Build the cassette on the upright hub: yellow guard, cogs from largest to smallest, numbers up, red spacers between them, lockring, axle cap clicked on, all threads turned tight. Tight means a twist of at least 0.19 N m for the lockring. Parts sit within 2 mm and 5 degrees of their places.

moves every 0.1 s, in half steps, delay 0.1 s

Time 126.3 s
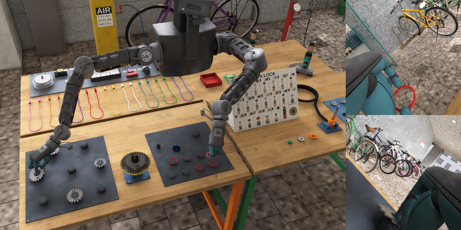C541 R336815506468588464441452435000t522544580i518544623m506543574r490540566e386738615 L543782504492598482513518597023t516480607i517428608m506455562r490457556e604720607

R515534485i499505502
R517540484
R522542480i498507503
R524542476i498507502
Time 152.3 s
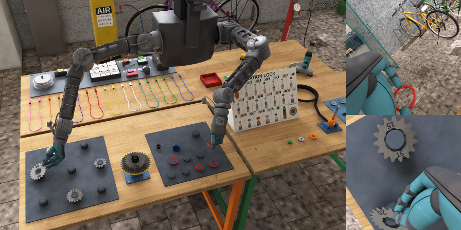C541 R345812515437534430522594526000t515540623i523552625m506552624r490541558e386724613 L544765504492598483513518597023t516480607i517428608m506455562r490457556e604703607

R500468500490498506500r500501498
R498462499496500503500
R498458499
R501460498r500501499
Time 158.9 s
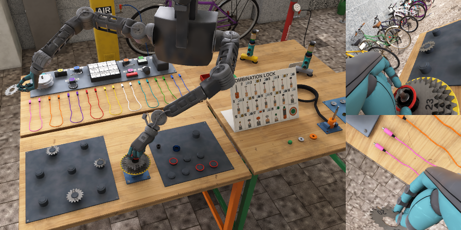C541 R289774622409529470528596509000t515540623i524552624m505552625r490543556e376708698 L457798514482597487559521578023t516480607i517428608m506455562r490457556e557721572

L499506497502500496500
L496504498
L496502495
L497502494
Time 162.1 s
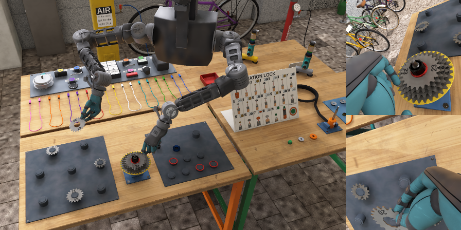C541 R391779561451529418514596526000t515540623i523552625m506552624r490543556e375735668 L480796523498600502564500577030t516484607i516422608m506456574r490460566e580720570

R599506441500480500500 L583574535496504498500
R596506442500480500500 L580572533498506499500
R598506443500478500500 L573568529499506497500
R599504441500480500500 L548556521
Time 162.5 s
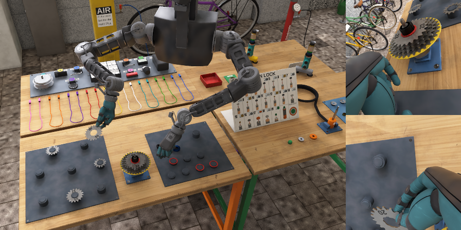C541 R412780548463529412510596528000t515540623i523552625m506552624r490543556e381745653 L497811530499600500566500575030t516484607i516422608m506456574r490460566e595726572

R599504441500480500500 L523546512e509520505
R597504440500480500500 L505526503
R596506442500480500500
R599506441500478500500
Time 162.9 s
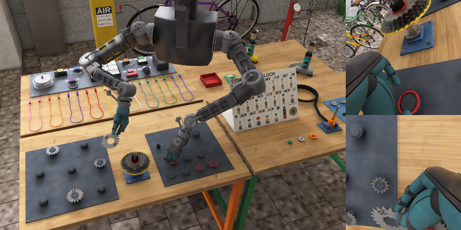C541 R433781536476530408506595529000t515540623i523552625m506552624r490543556e391751637 L502819532500600500567500574030t516484607i516422608m506456574r490460566e596729573

R598506443500480500500m500494498
R585516450500482500500
R568528461497486501500 L500500500
R539538478497492501500
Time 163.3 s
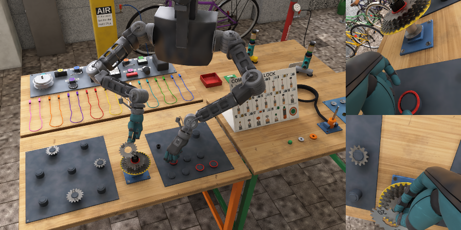C541 R453784524489530405501595530000t515540623i523552625m506552625r490543556e402754625 L502819532500600500567500574030t516484607i516422608m506456574r490460566e596729573

R514540494
R500526500500498500500
R497510501
hold
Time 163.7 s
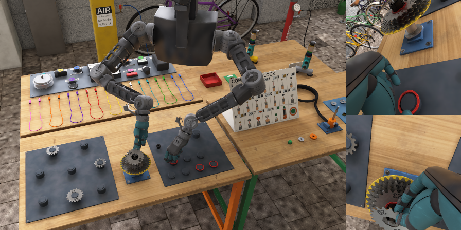C541 R456790522491529405500596529000t515540623i523552625m506552625r490543556e404756625 L502819532500600500567500574030t516484607i516422608m506456574r490460566e596729573

hold
R499506502500496500500 L501510498
R497510501500494500500 L500522496
R497514501 L500528496498500499500
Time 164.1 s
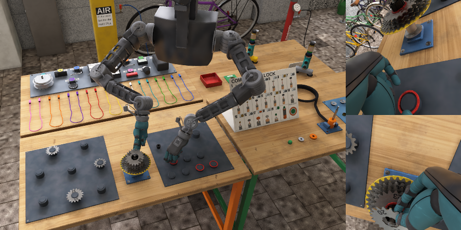C541 R456791522493529405500596529000t515540623i523552625m506552625r490543556e403756626 L502820532500600500567500575030t516484607i516422608m506456574r490460566e595730573

R499514502500498500500 L501524498t500497499i500505500
R502510505 L501516498t501490499
R501504507 L501510498t501494499i501505500
R501502507 Li501505500
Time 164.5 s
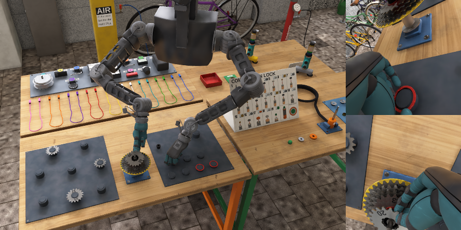C541 R456793523494529405499596529000t515540623i523552625m506552625r490543556e403757627 L502825531500600499567500574023t516480607i516427608m506456574r490460566e594733573

R499504506t501518493i499493497m499492496 Lt500501499i500502499
Lt499497499i500503498m500500498r500500498
Lm500500497r500500497
Lt500497500i500502500m500500497r500500497
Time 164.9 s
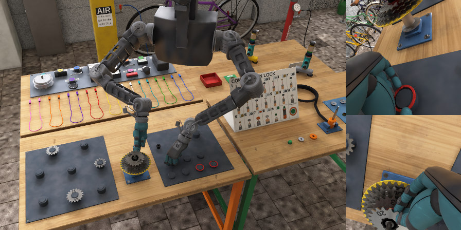C541 R456794523494529404499596529000t515541624i524553625m506552625r490543556e403757627 L502825531500600499567500574023t516480606i517428607m506456573r490460565e594733573

Lt500497499i500504499m500500497r500500497
L500498500i500503500m500500497r500500497
L500492500t500498499m500500497r500499498
L500484500
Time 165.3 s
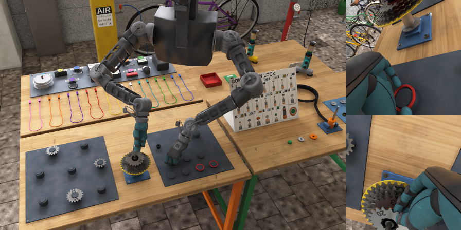C541 R456794523494529404499596529000t515541624i524553625m506552625r490543556e402757627 L502824531500600499567500575023t517480606i517428608m506456569r490460561e595732573

L499476502
L501470503t500497499i501506498m500500499r500499499
L499466502e504476497
L499476502e504476497
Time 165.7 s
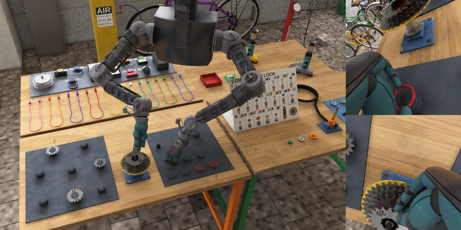C541 R456794523494529404499596529000t515541624i524553625m506552625r490543556e402757627 L502819531500600499567500575023t517479606i516427608m506456567r490458560e596729573

Le501488498
hold
hold
hold
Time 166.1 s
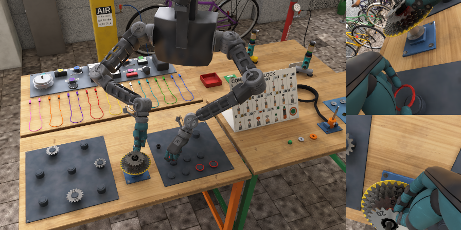C541 R456794523494529404499596529000t515541624i524553625m506552625r490543556e402757627 L502817531500600499567500575023t517479606i517427608m506456567r490458559e596727573

hold
L501502503
hold
L501502503
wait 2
R500500504514500499500
R501500503526502498500
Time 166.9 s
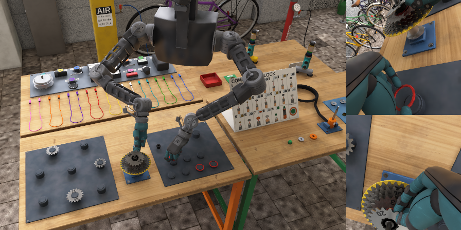C541 R456794524494532405499595532000t515541624i524553625m506552625r490543556e403757626 L502817531500600499567500575023t517479606i517427608m506456567r490458559e596728573

R499498502526502498500
R499502502521500500500t501513495i498494498m500493496
R500502500522500500500t500504499i499498500m500497499 Lt499496499i501507497m500500499r500500499
R501498498528500499500t500499500i500501500m500501500 Lt499495499i501508497m500500498
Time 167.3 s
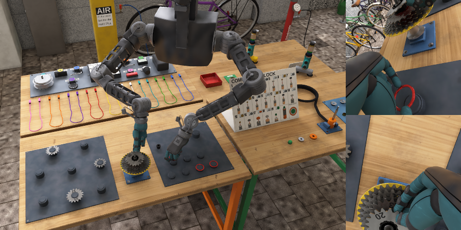C541 R456795524494548412500588548000t515540624i524553626m506553625r490543556e406754622 L502817531500600499567500575023t517479606i517428608m506456567r490458559e596728573

R501490494531502496500t500497500i500503500m500503500 Lt499494499m500500497r500499498
R500484491532502494500t500495500i501506500m500505499
R498488495532500494500t500494500i500505499m500506499r500498504
R498496499531500496500t500496500i499504499m499505499r500497506 Lm500499499r500500499
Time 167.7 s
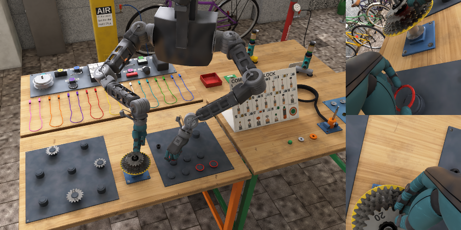C541 R456794523496567425504575566010t515535624i525559625m506560625r490542557e412750615 L502817531500600499567500575022t516479607i517428608m506456564r490457557e596728573

R499498506539500498500r500498507
R502500510548500498500t500495500i499506500m500505500r500500506 L498498499
R503504506547500497500i500504500r500500504 L485488494499500502500
R502512505539500498500 L470474489495500504500
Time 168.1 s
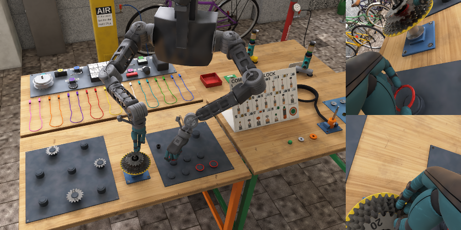C541 R456795525498586449505551586020t515530624i523565625m506565625r490540565e422746607 L501816531500600499567501575023t516479607i517428608m506455563r490457556e596727573

R498514504532500499500e550470470 L448456482493500505500
R498508499525500500500e545466474 L433444476489500508500
R497486496513500500500e523464483 L421434470488500510500
R497470501t500503500i500497500m500496500e494466495 L419432469488500510500
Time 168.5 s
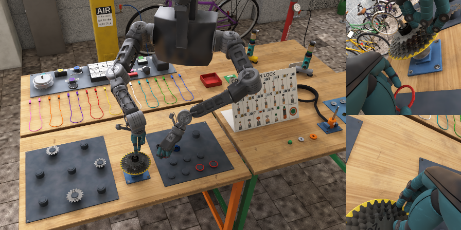C541 R456796526499594466505534594021t515529624i524565625m506566625r490540566e431740602 L488806526495600493566509574023t516479607i517428608m506455563r490457556e588725571

R486454509497502501500 L417430470488500510500
R475444518492506503500 L416432471488500510500
R455436533487510502500t501504499m500499499e411474532 L415434469487500511500
R442436546485512503500t500501500m500499500e396474547 L415446469486500509500
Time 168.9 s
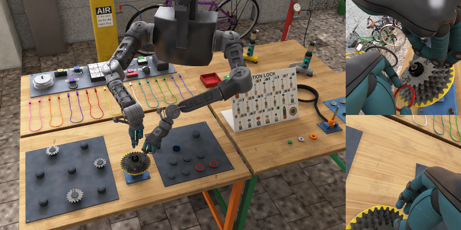C541 R451785530496592461508539592015t515533624i524562625m506562625r490540566e419734605 L471792519488598484566520573023t516479607i517428608m506455563r490457556e576723570

R432436552484512505500t501504499i500499500m500498499e397476559 L424474473489498508500
R431436554482512504500t501510497i499495499m500494498r500500497 L439506479492500507500
R434438553482512504500t500498501i500499501m500500501r500500501 L468538488495500504500
R432436552482512504500t500500501i499500500m500500501r500500501 L489552494e481530506
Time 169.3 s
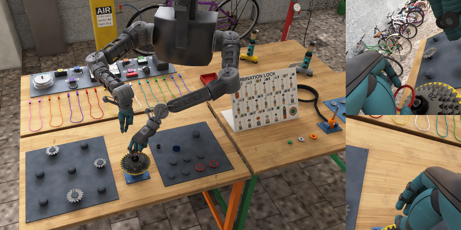C541 R437771540489586450514551585005t516539622i523559625m506558624r490540564e399730618 L458791514484596479564527572023t516479607i517428608m506455563r490457556e564726571

R433436550481514506500t499494502i501502500m500503501 L499548497
R432434552481514506500i501501500 L497532496
R432434552482512504500 L496514498
R432436552484512505500
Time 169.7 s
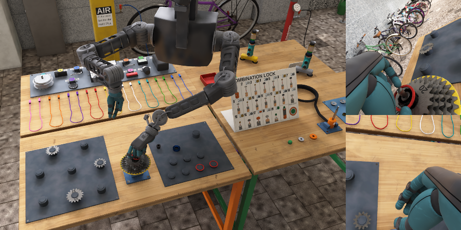C541 R422757551481577440519563575013t515533624i524561625m506561625r490540566e386726633 L457798514483596478564527572023t516479607i517428608m506455563r490457556e562730572

R433436550484514505500
R433436550482514504500
R431436550481512506500e465474579
R433436550481512506500e470470579
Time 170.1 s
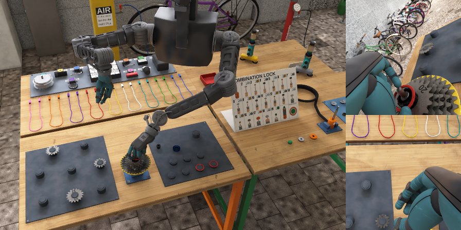C541 R408743562472568432523573564013t515533624i524561625m506561625r490540566e378722649 L457798514483596478564527572023t516479607i517428608m506455563r490457556e562730572

R438440544484512505500
R445450541485510503500
R458458532487508502500
R469468524492506503500
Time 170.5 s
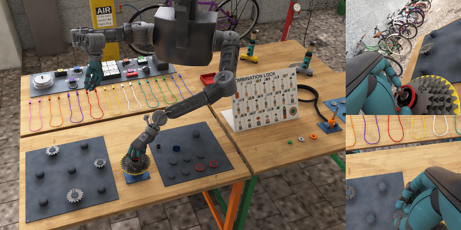C541 R396732570465559427526581553013t515533624i524561625m506561625r490540566e374718662 L457798514483596478564527572023t516479607i517428608m506455563r490457556e562730572

R482484513496504503500
hold
hold
R500500500
hold
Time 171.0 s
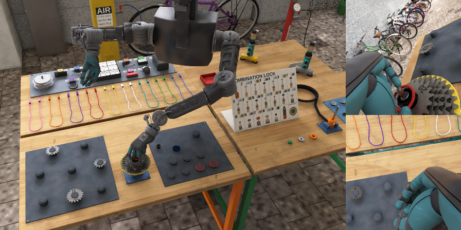C541 R394730572463557427526582551014t515533624i524561625m506561625r490540566e374717665 L457798514483596478564527572023t516479607i517428608m506455563r490457556e562730572

hold
L501500498
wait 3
L497500501501500498500
L495500502504500497500
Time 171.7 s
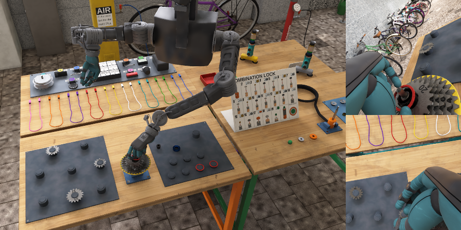C541 R394730572463557427526582551014t515533624i524561625m506561625r490540566e374717665 L457798514484596479564527572023t516479607i517428608m506455563r490457556e562730572

L494500499
L496500495
L497500494
L496500495
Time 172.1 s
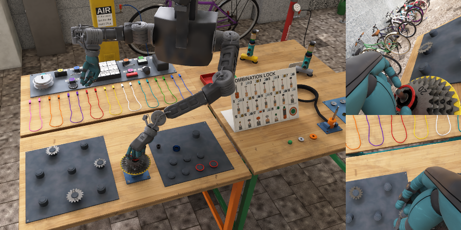C541 R394730572463557427526582551014t515533624i524561625m506561625r490540566e374717665 L456798513485597480564525572023t516479607i517428608m506455563r490457556e560730572

hold
hold
L497502496506500492500t500495499i501506498
L496504495516500483500
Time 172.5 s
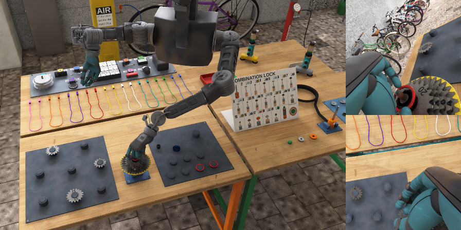C541 R394730572463557427526582551014t515533624i524561625m506561625r490540566e374717665 L456799513487597482565523573023t516480607i517428608m506455563r490457556e558729572

L496502495522500480500t500496499i501505498m500501502r500501502
L497502496521500482500
L498502499513500489500
L501504503t500497499i501503499m500500501r500500501
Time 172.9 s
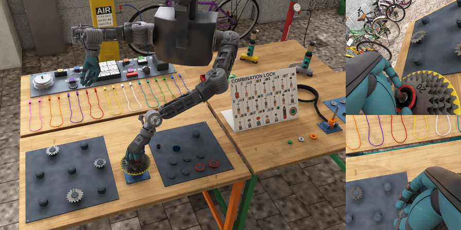C541 R394730572463557427526582551014t515533624i524561625m506561625r490540566e374717665 L456800513498600495567505574023t516480607i517428608m506456565r490458558e551728574

L501508503t500499500i500501500m500499500r500500499
L502510501t500501500i500499500m500500499r500500499
R500500500 L500508500t498504500i499497500
Lt499505501i499495500
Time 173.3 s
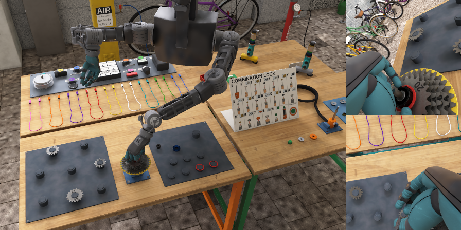C541 R394730572463557427526582551014t515533624i524561625m506561625r490540566e374717665 L456801513499600495567505574025t516481607i517427608m506456564r490458558e551729574

hold
L499496502t501502500
L499484502
L500466500
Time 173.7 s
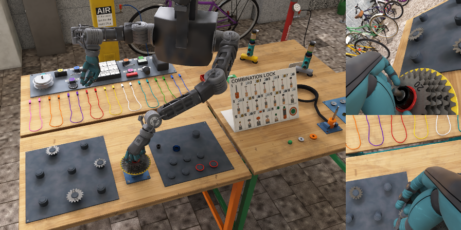C541 R394730572463557427526582551014t515533624i524561625m506561625r490540566e374717665 L456800513499600495567505574031t516485608i516423608m506456564r490458558e551728574

L503444499t500499500m500500503r500501503e513464493
L512428502500498500500m500500506r500501505e526452489
Re499500502 L543428509502492501500m500501507r500501506e559444483
L577440516502488501500t500499499m500500506r500500505
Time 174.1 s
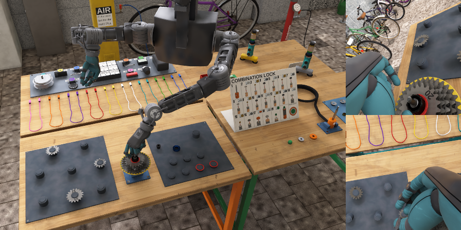C541 R394730572463557427526582551014t515533624i524561625m506561625r490540566e374718665 L460787514499600495565505576030t516484608i516423608m506456570r490460562e557719572

L599446518502484501500r500500503
L604456521503482499500m500500502r500500502
L606458522503482499500e600456503
L606458522503482499500
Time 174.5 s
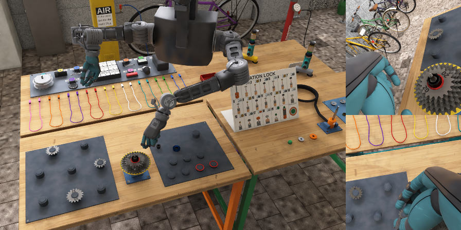C541 R394730572463557427526582551014t515533624i524561625m506561625r490540566e374717665 L481777518499600495555505583029t516483607i516423608m506457574r490460566e579710570

L609458521503482499500
L608458523503482499500
L608458523503482499500e595472530
L606458522503482499500e590470536
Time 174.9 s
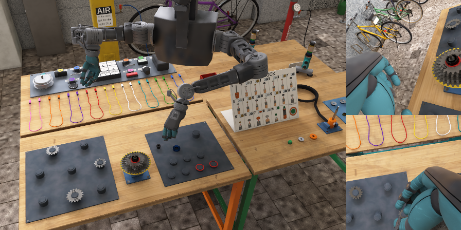C541 R394730572463557427526582551014t515533624i524561625m506561625r490540566e374717665 L503768523499600496544504590029t516483607i516423608m506457574r490460566e600704575

L607458520503484499500
L607460520503484499500
L609458521503482499500
L606458522503482499500e581492556
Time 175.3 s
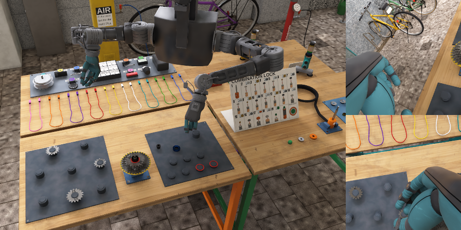C541 R394730572463557427526582551014t515533624i524561625m506561625r490540566e374717665 L525759527499600497533503595029t516483607i516423608m506457574r490460566e619701584

L606458522503482499500e577494561
L607458520501482498500
L607458520503482499500
L606458522503482499500
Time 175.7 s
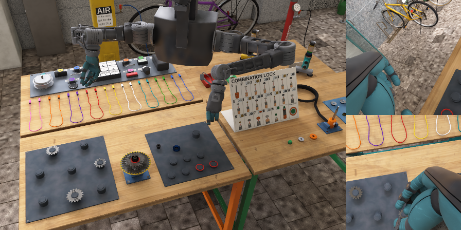C541 R394730572463557427526582551014t515533624i524561625m506561625r490540566e374717665 L548750532500600498520502598029t516483607i516423608m506457574r490460566e635702598

L606456522503482499500
L606458522501482498500
L606458522503482499500
L604458521503482499500
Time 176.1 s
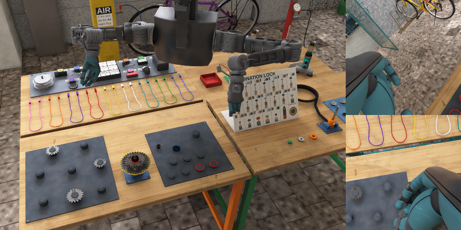C541 R394730572463557427526582551014t515533624i524561625m506561625r490540566e374717665 L570741536500600499507501600029t516483607i516423608m506457574r490460566e646707612

L596460519503484499500
L584466517501486498500
L571472515500488500500
L557478512500490500500
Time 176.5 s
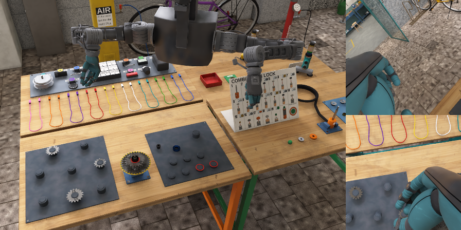C541 R394730572463557427526582551014t515533624i524561625m506561625r490540566e374717665 L588734540500600500497500600029t516483607i516423608m506457574r490460566e652712623

L533486506
L511494501501498498500
hold
L500500500
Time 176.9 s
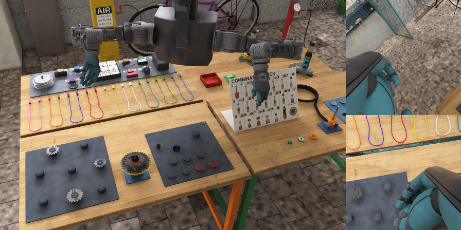C541 R394730572463557427526582551014t515533624i524561625m506561625r490540566e374717665 L592732541500600500494500600029t516483607i516423608m506457574r490460566e653713625

B500500501
B500500508
B500500520
B500500536
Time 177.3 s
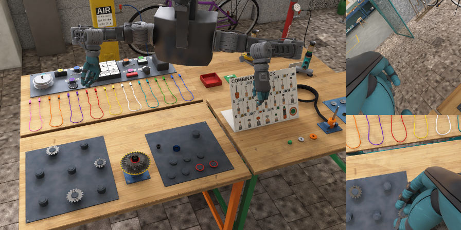C541 R396730569465557426524582552014t515533624i524561625m506561625r490540566e374717661 L595732543501600500492500600029t516483607i516423608m506457574r490460566e654713628

B500500550
B500500561
B500500568
B500500574
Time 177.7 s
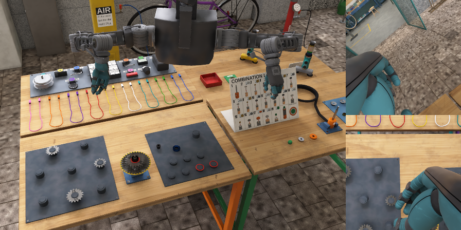C541 R415730551477557421515582555014t515533624i524561625m506561625r490540566e378717638 L616732557501600500476500597029t516483607i516423608m506457574r490460566e660713652

B500500576
B500500574
B500500569
B500500562
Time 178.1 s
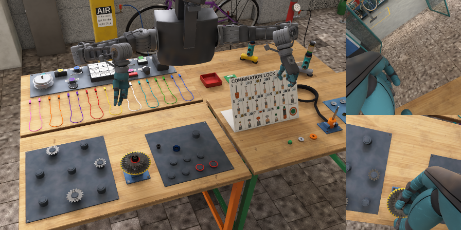C541 R444730532495558418503582557014t515533624i524561625m506561625r490540566e389717609 L638732581500600500455500590029t516483607i516423608m506457574r490460566e661713683

B500500551
B500500537
B500500523
hold
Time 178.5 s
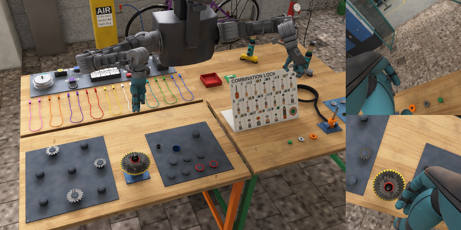C541 R461730524504557418496582557014t515533624i524561625m506561625r490540566e397717594 L648732596500600500445500584029t516483607i516423608m506457574r490460566e659713699

hold
hold
hold
hold
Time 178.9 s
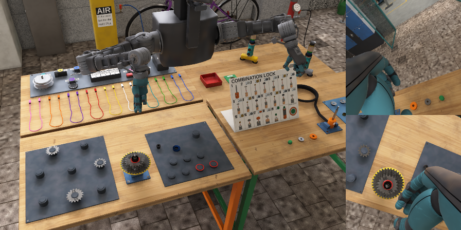C541 R461730524504557418496582557014t515533624i524561625m506561625r490540566e397717594 L648732596500600500445500584029t516483607i516423608m506457574r490460566e659713700

R488516493500502500500
R472532485500506500500
R458550478500508500500
R450560474500510500500
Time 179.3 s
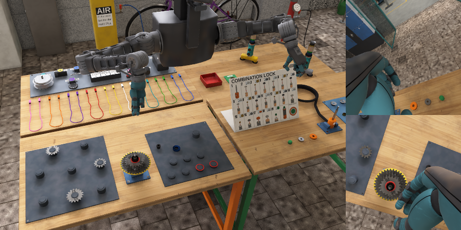C541 R456735521502557418498582557014t515533624i524561625m506561625r490540566e395718597 L648732596500600500445500584029t516483607i516423608m506457574r490460566e659713700

R442570469500510500500
R436574466500512500500
R435578466500512500500
R435580466500514500500
